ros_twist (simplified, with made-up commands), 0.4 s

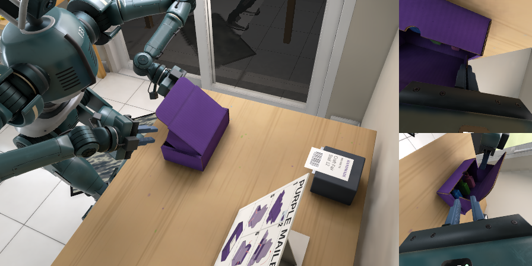R 426 -121 141, 37 74 -56, 17 54 83, 24. L 472 100 99, 89 -2 -45, -1 100 -6, 2. Base. Camera 854 -636 852, -31 59 -74, 92 38 -9

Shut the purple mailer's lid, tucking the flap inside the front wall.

right_twist: {linear: {x: 0.020, y: 0.004, z: 0.018}, angular: {x: 0.83, y: 0.69, z: 0.28}}
right_gripper: {position: 0.024}
left_twist: {linear: {x: 0.000, y: 0.000, z: 0.000}, angular: {x: 0.00, y: 0.00, z: 0.00}}
left_gripper: {position: 0.000}
cmd_vel: {linear: {x: 0.000, y: 0.000}, angular: {z: 0.000}}
